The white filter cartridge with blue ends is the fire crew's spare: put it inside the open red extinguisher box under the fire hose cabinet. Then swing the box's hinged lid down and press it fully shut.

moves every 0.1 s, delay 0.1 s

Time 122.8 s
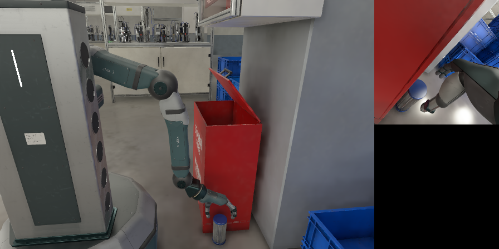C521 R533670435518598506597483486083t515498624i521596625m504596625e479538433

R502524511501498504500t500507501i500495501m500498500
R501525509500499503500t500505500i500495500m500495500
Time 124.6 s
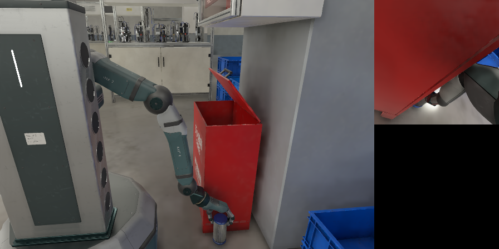C521 R534681438512599507599489488048t515516624i522580625m504579625e476546435

R496475490500502498500i499476495m500491498
R495476490500502498500t503530493i499478496m500492499
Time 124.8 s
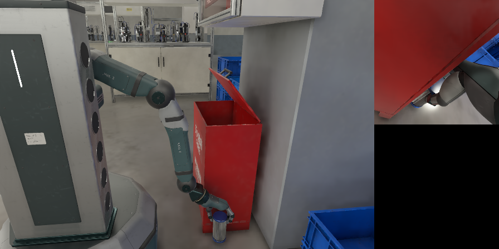C521 R533676436513599507598488486048t515516624i522579625m504579625e478540434

R496480491500502499500t503528493i499479496m500493499
R497485493500502499500t503526494i499481497
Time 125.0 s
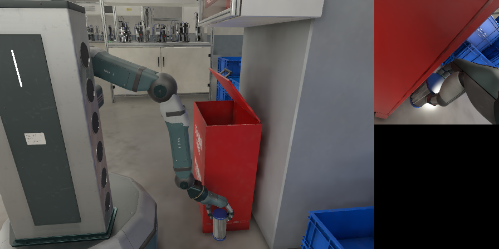C521 R532671434515599506598486485048t515516624i522579625m504579625e480535432

R499492496t503525495i499482497m501494499
Rt503523495
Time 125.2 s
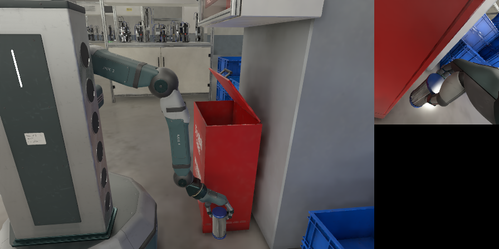C521 R531668433516599506598485483048t515516624i522580625m504579625e480534432

R500499500t502522496i499483497
Rm500495499
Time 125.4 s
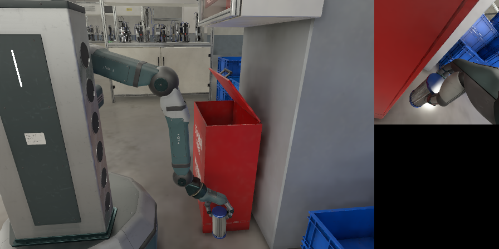C521 R531668433516599506598485483048t515516624i522580625m504579625e480533432

R500498500t502523495i498482497m500494499
R500493500t502525495i498481497
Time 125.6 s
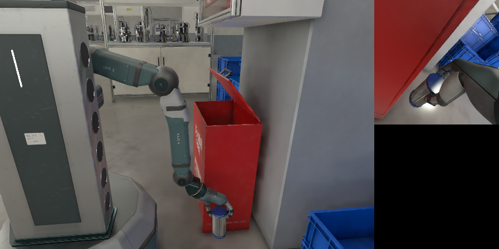C521 R531668433516599506598486483048t515515625i522579625m504579625e480533432

R500486500t502527494m500493498
R500477500t502529493i499479496
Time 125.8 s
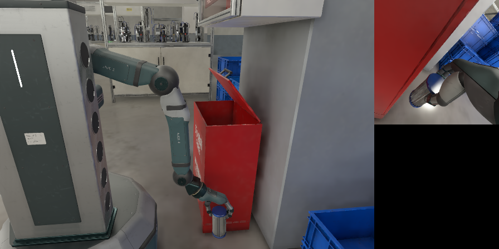C521 R531666433516599506598486483048t515516624i521579625m504579625e481530432

R500468500
R500460500
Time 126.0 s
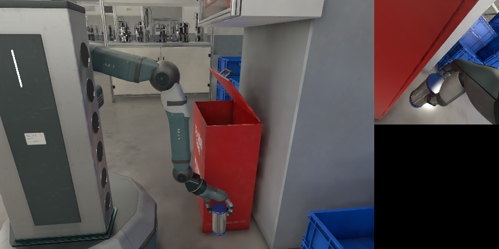C521 R531660433516599506598485483048t515516624i521579625m504579625e482524431

R500455500500500500500
R499452499500500499500
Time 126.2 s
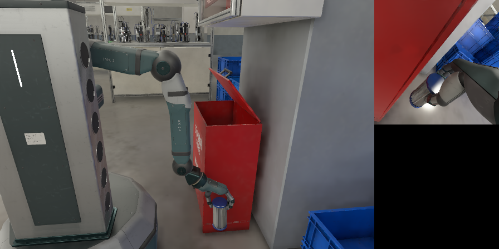C521 R531651433516599506598485483048t515516624i521579625m504579625e483514431

R499451498500500498500
R499449498500501498500
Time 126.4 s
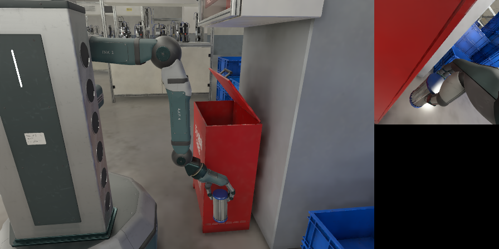C521 R531641432517598506597484483048t515516624i521579625m504579625e482504431

R499448498500501498500
R498447497500500497500
